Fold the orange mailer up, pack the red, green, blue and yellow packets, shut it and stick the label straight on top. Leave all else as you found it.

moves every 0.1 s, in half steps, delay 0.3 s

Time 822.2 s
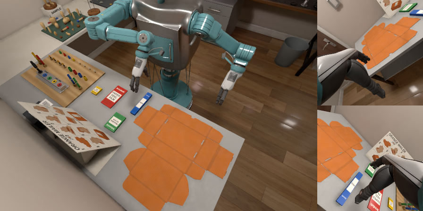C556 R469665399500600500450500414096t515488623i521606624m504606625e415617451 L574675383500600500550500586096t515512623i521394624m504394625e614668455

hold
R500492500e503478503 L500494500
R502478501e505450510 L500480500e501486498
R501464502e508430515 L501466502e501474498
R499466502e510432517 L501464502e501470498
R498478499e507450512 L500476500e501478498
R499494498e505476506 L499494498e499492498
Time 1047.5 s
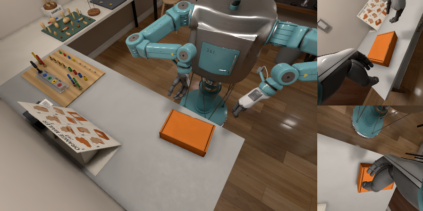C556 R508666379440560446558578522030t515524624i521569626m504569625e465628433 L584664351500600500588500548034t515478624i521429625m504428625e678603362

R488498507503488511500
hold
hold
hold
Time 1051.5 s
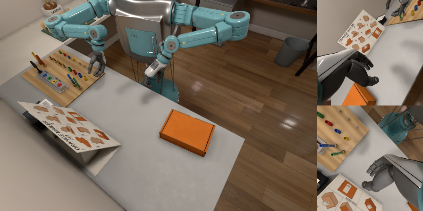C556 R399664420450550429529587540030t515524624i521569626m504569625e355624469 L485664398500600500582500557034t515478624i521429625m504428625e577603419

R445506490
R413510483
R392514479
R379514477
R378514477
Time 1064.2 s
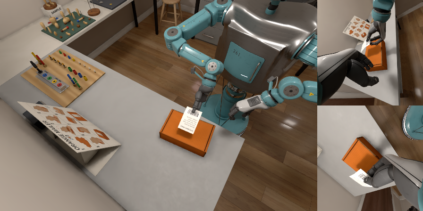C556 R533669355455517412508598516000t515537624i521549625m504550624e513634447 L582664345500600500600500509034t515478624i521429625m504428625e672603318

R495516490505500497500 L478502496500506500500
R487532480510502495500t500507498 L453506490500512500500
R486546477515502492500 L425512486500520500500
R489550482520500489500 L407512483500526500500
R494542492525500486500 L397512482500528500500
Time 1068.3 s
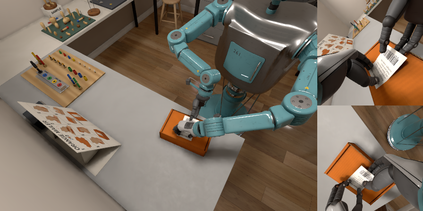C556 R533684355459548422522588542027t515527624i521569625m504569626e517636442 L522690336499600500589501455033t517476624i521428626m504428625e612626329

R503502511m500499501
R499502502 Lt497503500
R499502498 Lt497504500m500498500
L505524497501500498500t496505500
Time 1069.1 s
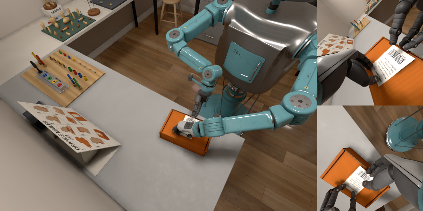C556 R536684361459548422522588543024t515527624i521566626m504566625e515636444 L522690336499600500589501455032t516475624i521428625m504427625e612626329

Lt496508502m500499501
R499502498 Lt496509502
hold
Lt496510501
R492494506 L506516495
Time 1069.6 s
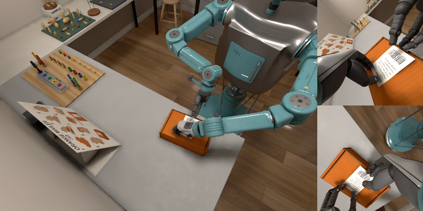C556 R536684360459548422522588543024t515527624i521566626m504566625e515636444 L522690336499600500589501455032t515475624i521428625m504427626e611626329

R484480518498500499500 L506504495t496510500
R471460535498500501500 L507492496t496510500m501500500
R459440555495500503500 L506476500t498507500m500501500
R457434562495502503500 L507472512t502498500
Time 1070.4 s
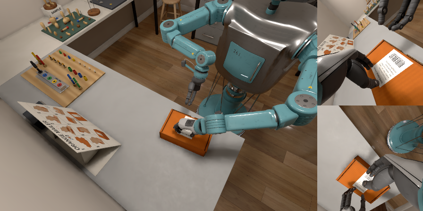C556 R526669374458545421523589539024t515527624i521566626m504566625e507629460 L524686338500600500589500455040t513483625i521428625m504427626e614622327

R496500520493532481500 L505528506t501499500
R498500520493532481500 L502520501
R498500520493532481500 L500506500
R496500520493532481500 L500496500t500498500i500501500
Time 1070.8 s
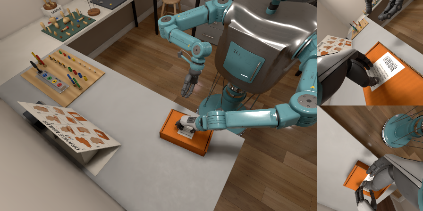C556 R523666380448546428539588528024t515527624i521566626m504566625e505629465 L526690342500600500589500455035t515478624i521428625m504428625e615623326

R496498520493532481500 L500480500t501500500i500500501
R496498522493532481500 L502472507t500501500
R496498522493534481500 L510478517t500501500
R496500520493534481500 L514496525
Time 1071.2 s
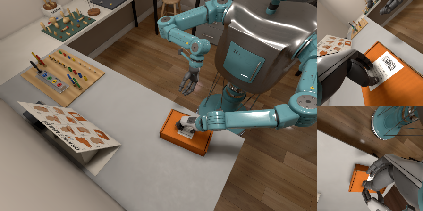C556 R522666385439551439556582512024t515527624i521566626m504566625e505631468 L526689342500600500589500455034t515478624i521428625m504428625e615622326

R496500520493532481500 L513510527e503486497
R496498520493532481500 L510522522i500500499
R494496521491532481500 L505528510
R494498519491532481500 L501526502
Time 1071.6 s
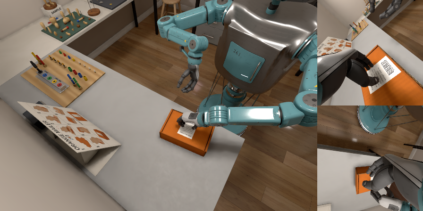C556 R521666390433557453567573492024t515527624i521566626m504566625e505633472 L528687346500600500589500455035t515478624i521428626m504428625e617619325

R496500520493532481500
R494498519493532481500 L500502500
R494500521493532481500 L501486498t500499500
R494498521493532481500 L501474502t500499500
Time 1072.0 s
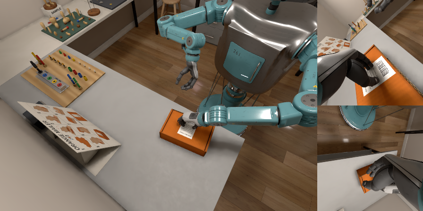C556 R520665395431564465573562471024t515527624i521566625m504566625e504635477 L529690348500600500589500455036t515479624i521428625m504428625e617620325

R494496521493532481500 L505474510
R494498521493532481500 L511486520
R494500519493532481500 L514500529
R494498521493532481500 L513514527
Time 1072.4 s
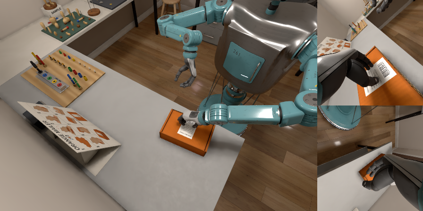C556 R519665400434572478571550451024t515527624i521566626m504566625e505636482 L529686348500600500589500455035t515478624i521428625m504428625e618618325

R494498521493532481500 L508526517
R492498521493532481500e501496532 L504530507
R492498521493532481500 L501524502
R494496521493532481500 L500508500
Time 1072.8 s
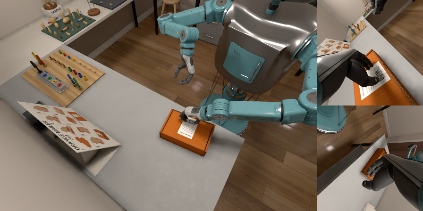C556 R518665405441580489563537432024t515527624i521566626m504566625e505637488 L532689353500600500589500455035t515478624i521428625m504428625e618617324

R493498523493532481500 L500494500e498490501
R489498522491532481500 L500472500
R491498522491532481500 L501442502
R493498523493532481500 L511424505500498500500
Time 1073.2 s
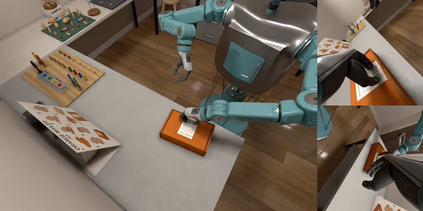C556 R517665410451587498549525417024t515527624i521566626m504566625e506636495 L532690354500600500589500455035t515478624i521428625m504428625e618617325

R494500521493532481500 L523416507500494500500e525442493
R492498521493532481500 L550428500500484500500e550430487
R491498522493532481500 L589450488500472500500
R493498523493532481500 L619470478501462498500
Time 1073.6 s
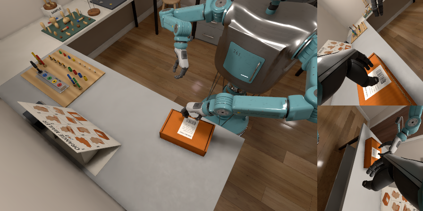C556 R516665415464593502531514406024t515527624i521566626m504566625e507636502 L534676355500600500590500457035t515478624i521428625m504428625e622608323

R493498523493532481500 L633480474501458498500
R491498524493532481500 L633482474501456498500
R491500524493532481500 L630482475502456501500e641522489
R491500522493534481500 L609486477501464498500e620536495
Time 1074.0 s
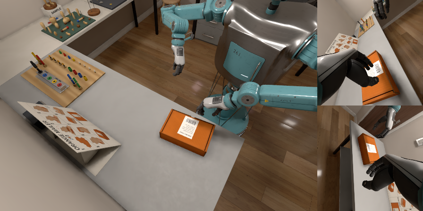C556 R514664420478598504509506401024t515527624i521566626m504566625e510634510 L557668351500600499598500480035t515478624i521428625m504428625e644596319

R493500523493534481500 L572492483501476498500e580524503
R491500522494528484500 L536496492499486498500e539514503
R492500519496522486500 L514500496e512506501
R495498509496514491500 Le504500499
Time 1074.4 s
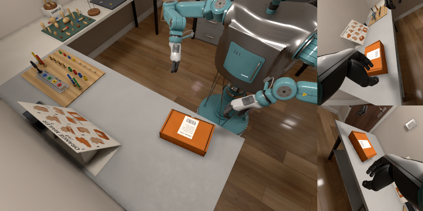C556 R513664425493600502485501401024t515527624i521566626m504566625e513632518 L579664347499600500600501506035t515478624i521428625m504428625e669601318

R499498504
hold
hold
hold
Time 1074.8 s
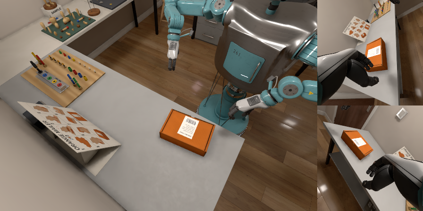C556 R513664427500600500474500404024t515527624i521566626m504566625e515630522 L581665346500600500600500509035t515478624i521428625m504428625e671602318

hold
hold
R501500502
hold
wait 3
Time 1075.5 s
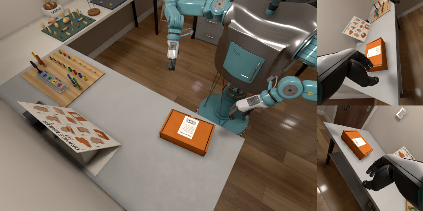C556 R513664428500600500474500403024t515527624i521566625m504566625e515629523 L581664346500600500600500509035t515478624i521428625m504428625e670601318

hold
hold
hold
hold
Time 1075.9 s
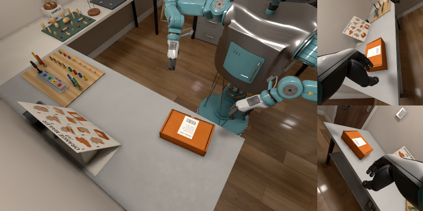C556 R513664428500600500474500403024t515527624i521566625m504566625e515630523 L581664346500600500600500509035t515478624i521428625m504428625e670601318

hold
hold
hold
hold
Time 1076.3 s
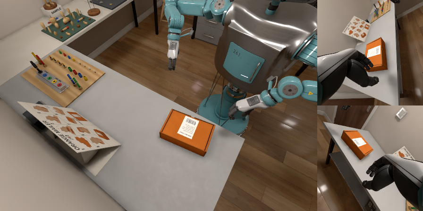C556 R513664428500600500474500403024t515527624i521566626m504566625e515630523 L581664346500600500600500509035t515478624i521428625m504428625e670601318

done
